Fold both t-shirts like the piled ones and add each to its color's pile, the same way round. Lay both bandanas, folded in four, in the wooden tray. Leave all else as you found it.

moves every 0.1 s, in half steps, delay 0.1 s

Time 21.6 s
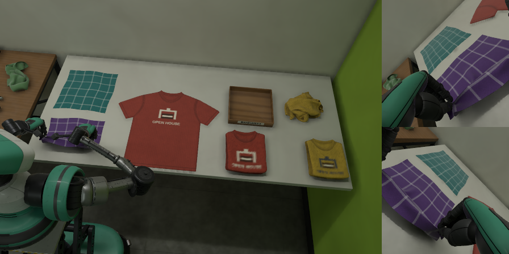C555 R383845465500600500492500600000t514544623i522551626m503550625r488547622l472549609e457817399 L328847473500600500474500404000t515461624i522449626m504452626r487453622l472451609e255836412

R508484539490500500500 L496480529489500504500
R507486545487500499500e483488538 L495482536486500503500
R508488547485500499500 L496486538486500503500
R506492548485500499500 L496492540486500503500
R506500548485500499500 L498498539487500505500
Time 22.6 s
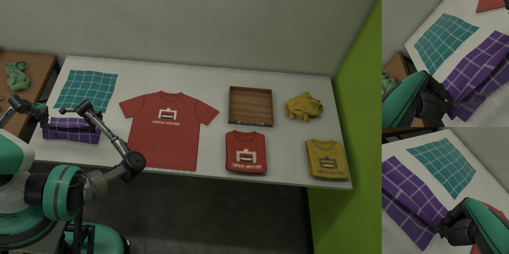C555 R387845486502597477492523597000t514544623i523551626m503550625r488547622l472549609e446814416 L327844491494597478474477406000t515460624i522448626m504452626r487453622l472451609e266830428

R504528540487500499500 L501528536489500504500
R504530538489500498500 L501530535489500504500
R505532536489500498500 L501534533489500504500
R505536534490500500500 L500536531488500502500
R504538530490500500500 L499538527490500502500
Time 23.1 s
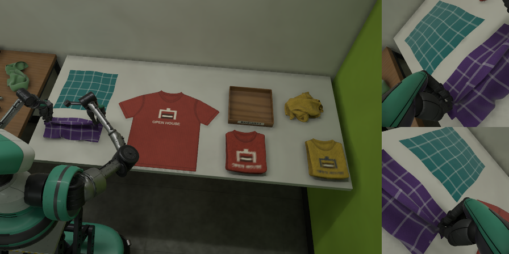C555 R388852496503594466492534594000t514545623i523551626m503550625r488547622l472549609e437814423 L327852499491594467475466409000t515460624i522448626m504452626r487453622l472451609e273827433

R503538524492500500500 L501536522493500504500
R504532520493500497500 L499534516493500504500
R503526514496500499500 L499526513
R502518510498502498500 L498518509498500500500
L499510504
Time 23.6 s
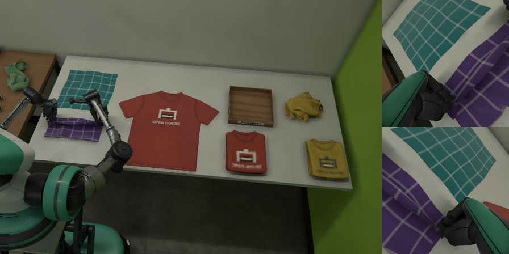C555 R389860502503591459492542591000t514545623i523551626m503551625r488547622l472549609e431813427 L327860504489591460476458412000t515460624i522448626m504452626r487453622l472451609e278825436

hold
R502500500500500500500
hold
hold
hold
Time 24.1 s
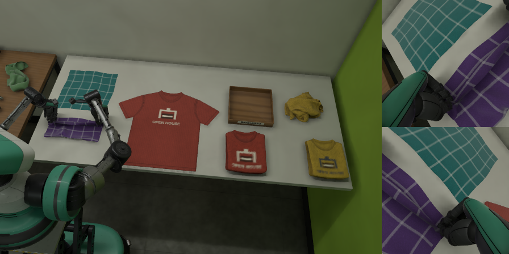C555 R389861502503591458493542590000t514545623i523551626m503551625r488547622l472549609e430814427 L327861505489591459476458412000t515460624i522448626m504452626r487453622l472451609e278825436

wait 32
Rt506532481i496478489m502489494r500501500l500501500 Lt505464480i497522489m501510493r500499500l500499500
Rt503516492i498492496m502499498r499508500l499506500 Lt503480491i498509496m500500497r500492501l499493501
Rt501493500i499507499m501510500r500513501l499517501 Lt501503499i499493499m500490499r500487501l499487501
Rt501483501i499514499m501514500r500520502l500517500 Lt500513500i500487499m500484500r500486500l500485500
Rt502480502i498514499m501514500r501513500 Lt500516501i500486499m500485500r501491499l500491499
Ri499510500m501508500l501506499 Lt500512501i500490500r500492499l500492499
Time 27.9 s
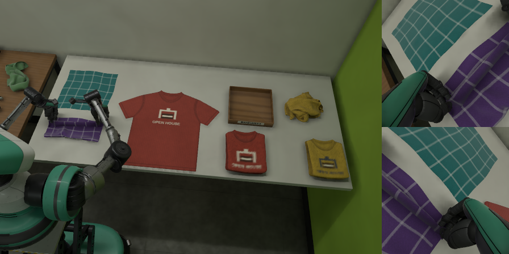C555 R389862502503591458493542590005t515539623i522558625m503559625r487561623l471563610e430814427 L327861505489591460476458412005t515462623i521442625m504442625r487441622l472439610e278825436

Rt500495500i500503500m501503500r500501498 Lt500504500i500497500m500497500l501495500
Rt499500500i500499500
Rm500499500 Lt500499500i500501500
Rt500501500
hold
hold
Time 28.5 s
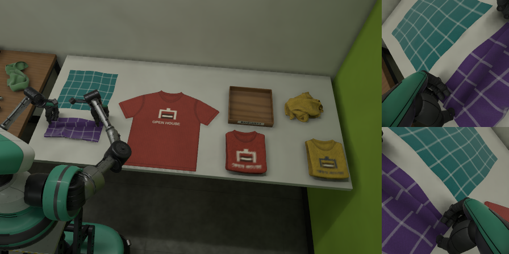C555 R389861502503591458493542590024t515527624i521566625m504566625r487567621l472569609e430814427 L327861505489591460476458412024t515473624i521433625m504433625r487433621l473431610e278825436

R501498504 L501500506
R500498512 L500498512
R501496522 L503496522
R501494526 L502494528
R501488526502498500500 L502488528502500500500
R503482522506500501500 L503482524506500499500
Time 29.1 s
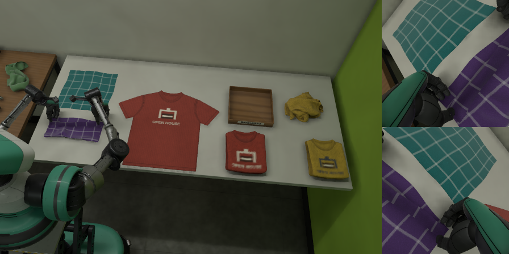C555 R389861506503591458493542590024t515527624i521566625m504566625r487567621l472569609e427812429 L328861509489591459476458412024t515473624i521433625m504433625r487433621l473431610e281823439

R501476516513500501500 L502476518512500498500
R502472512518500500500 L500472512516500497500
R502470508521500502500 L500468508519500494500
R503468505521500502500 L501468504521500494500
R502472502521500502500 L498472502522500495500
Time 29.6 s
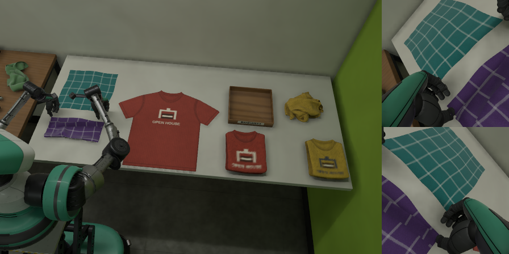C555 R390855511503595468492532595024t515527624i521566625m504566625r487567621l472569609e429811429 L328855514492595469475468409024t515473624i521433625m504433625r487433621l473431610e280822439

R502476500518500500500 L498476500518500496500e474506491
R502480498515500501500e522500489 L500480500513500495500
R500486498509500502500e517496492 L500486498509500496500
R500492500504500501500 L500492498
hold
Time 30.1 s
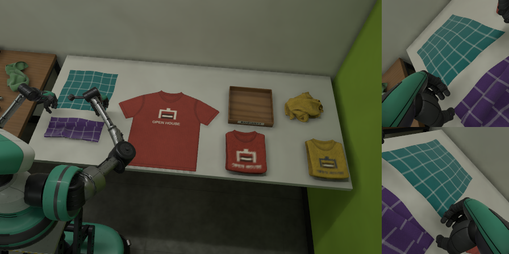C555 R390850511502598482492518598024t515527624i521566625m504566625r487567621l472569609e435812425 L328850515495598483474482405024t515473624i521433625m504433625r487433621l473431610e274824437

hold
hold
R499500494504500501500t500504500i500496500m500495500r500496500l500495500 L501500494502500500500t500496500i500504500m500505500r500505500l500505500
R496500489508502500500 L501500485506500499500
R492502483510502500500t500504500i500496500m500495500r500496500l501495500 L501502477512500498500i500504500m500505500r500505500l500505500
R488504480513500501500t500504500i500496500m500496500r500496500l501495500 L502502471514500497500t500497500i500504500m500505500r500505500l500504500
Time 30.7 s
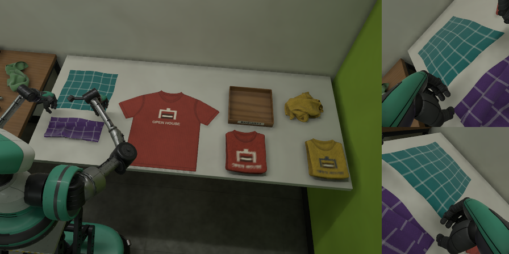C555 R389850511501599485492515599018t515530624i521563625m504562625r487564621l472565609e437812424 L328850514496599485474485405018t515470624i521436625m504437625r487437621l473435610e273825435

R487506478515500501500i500496500r500496500 L504506469515500495500t500497500i500504500
R489508476516500501500t500503500l500498500 L504506469515500495500t500497500m500502500
R489510476515500501500t500506498i500497499m500498499 L504510469514500497500m500501500
R489510478515500501500t500501500i500499500m500499500 L504510471514500497500t500491497i500505498m500503499
R490512480513500501500t500503499i500498500m500499500 L504514471511500496500t499500500i499500500m500501500
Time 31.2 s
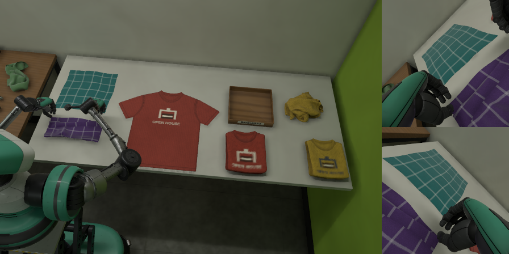C555 R386851506500600498492502600008t515535624i521558625m504558625r487559621l473561609e441816418 L329851507499600498473498404009t516466624i521441625m504442625r487441621l473439610e266831427

R490516480513500501500t501509497i500495498m500498499 L502514471511500496500t500494498i500503499m500502499
R492518481510500500500t500499501i500501500m500501500 L501516473510500498500t501490497i500505499m500502499
R492518483510500500500 L503518475508500498500t500502501i500499501m500499501
R494520483 L501522477506500499500t500500501i500499500m500499500
R495522485504500501500 L502524479506500499500t499507503i500497501m500497501
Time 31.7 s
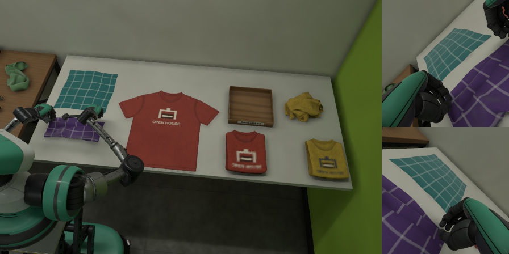C555 R383855501500600508492492599005t515537624i521557625m504558625r488559621l473561609e444820412 L330855500502600508474508404000t516458622i521445624m504444624r487441621l473439610e261835419

R498526488 L501526484
R498526490 L500526488t500504501
R498524492 L498524492
R499520496 L499522494
R502516498 L499518496
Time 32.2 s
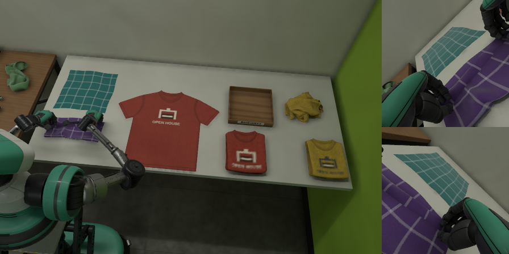C555 R383861498499599510492490599008t515536624i521558625m504558625r488559621l473561609e445823409 L330861496502599510474511404007t515464624i521442625m504441625r487441621l473439610e259837414

R500512498 L499514496
R500506500
hold
hold
hold
R500498502t500494500i500506500m500506500r500505500l500506500 L501498504t500505500i500494500m500495500r500494500l500495500
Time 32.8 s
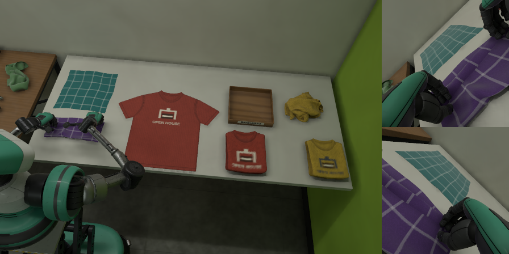C555 R383864498499599510492490599008t515536624i521558625m504558625r488559621l473561609e445824408 L330864495503599510474511404008t515465624i521442625m504441625r487441621l473439610e259838413

R499498504t500488500i500512500m500511500r500510500l500509500 L501498506498500500500t500511500i500489500m500489500r500490500l501492500
R499500506t500484500i500516500m500515500r500511500l499516500 L502500508t500516500i500484500m500486500r501488500l499486500
R500500508498500500500t500482500i500517501m500516501r500513501l500513500 L501500506t500518500i500483500m500485500r500487500l499483500
R499500506t500484500i500515501m500515501r500516500l501513500 L501500506498500500500t500520500i500483500m500483500r500483500l500481499
R499500506t500486500i500509500m500510500r500513500 L501500506t500525499i500483500m500479500r500484501l500483498
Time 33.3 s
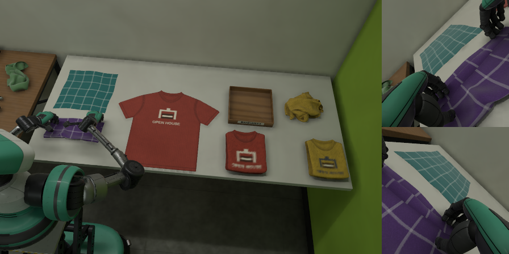C555 R383864499499600510492490599040t515520624i521575625m504574625r487572622l472576609e444824409 L330864497502600510474510404037t515479624i521426625m504427625r488428621l472424610e260837414

R499500506498502498500t500490499l500505500 L502502508498500500500t501523498i500488500m500483499r500483500l500489498
R500502508t500493499l500504500 L503502505498500500500t501518498m500492500r500490500
R500500508498500500500 L503502505m500499500r500495499
R499500506 L501500506t500504499i500499500
R499500506 L502500508498500500500t499499500
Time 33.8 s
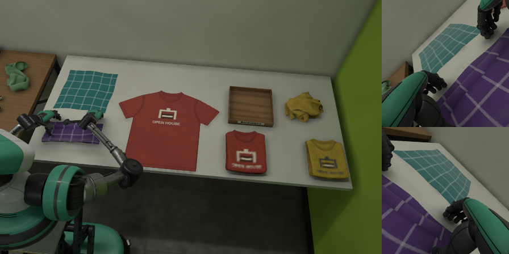C555 R382864501499600508492492599065t515505624i521584625m504584625r487585622l473587610e443823411 L331864498502600508474508404086t516508623i521408625m504406625r487407622l472406608e262837416

R499500506500500500500t500504501 L502500508t499496501m500501500
R500498508498500498500t500505501 L502498508t499494501
R500498508t500505501 L502500508t500493501
R497500507t500504500 L502500508498500500500t500493501
R499500506t500501500 L503500505
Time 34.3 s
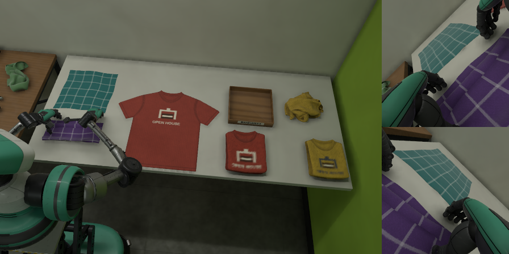C555 R382864503500600506492494599061t515508624i521584625m504584625r487585622l473587610e441823412 L331864500502600507474507404081t515503624i521408626m504408625r488407621l472406608e263837417

R499498506498500500500 L503500505t500496501
R499498506 L502500508500500500500
R499500506 L502500508498500500500t500497500
R501500504498500500500 L502500508
L501500506t500498500
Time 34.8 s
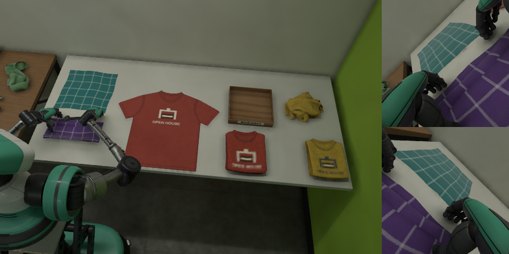C555 R382864504500600505492495600060t515509624i521584625m504584625r487585622l473587610e440823414 L332864502501600505474505404076t515499624i521408626m504408625r488407621l472406608e264836419

L501498506500500500500t500501500
L501498506498500500500
R500500498498500500500 L504500507
hold
R500500500
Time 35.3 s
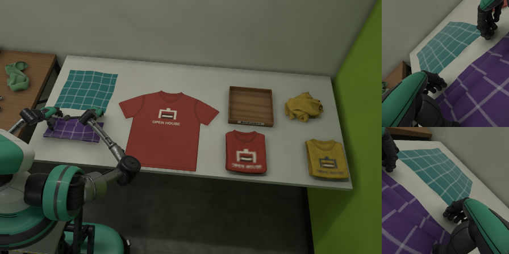C555 R382864504499600504492496600060t515509624i521584625m504584625r487585622l473587610e440823414 L332864504501600503474503404075t515498624i521408626m504408625r488407621l472406608e266836421

hold
hold
R500496498 L498494498
R500490498 L498490498
R499484496 L498484498
R500482492e509490502 L499482496
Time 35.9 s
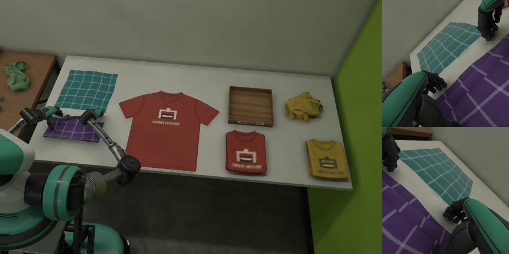C555 R382863504499600504492496600060t515509624i521584625m504584625r487585622l473587610e440822414 L332863504501600503474504404075t515498624i521408626m504408625r488407621l472406608e266836421

R500486488 L496484493
R501492484 L496490489
R500496480 L495496487
R502498479 L497498486
R500500480 L497500486
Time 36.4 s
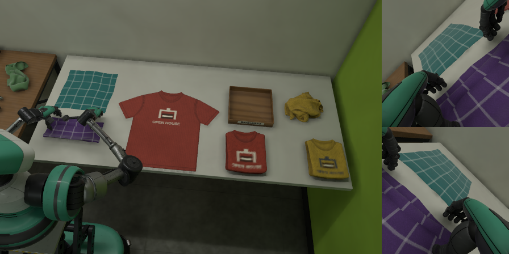C555 R382860501499600504492496600060t515509624i521584625m504584625r487585622l473587610e442821413 L332860502501600503473504404075t515498624i521408626m504408625r488407621l472406608e264836420

R500500480 L497500486
R498502482 L497502486
R499504486 L497504486
R500506490500500498500 L498506490
R501506494 L499504494
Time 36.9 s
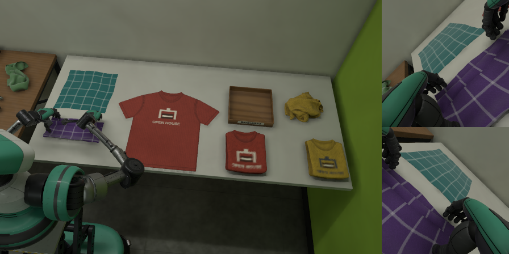C555 R382861496499600504492496600060t515509624i521584625m504584625r487585622l473587610e444822410 L331861498501600503474504404075t515498624i521408626m504408625r488407621l472406608e263836418

hold
hold
hold
Rt500502500i500497500m500497500r500497500l500498500 Lt500497500i500502500m500503500r500504500l500503501
Rt500508500i500492500m500492500r500492500l500493500 Lt500491500i500508500m500508500r500509500l501508502
Rt500512500i500488500m500488500r500488500l500489500 Lt500488500i500511500m500512500r500513500l500512501
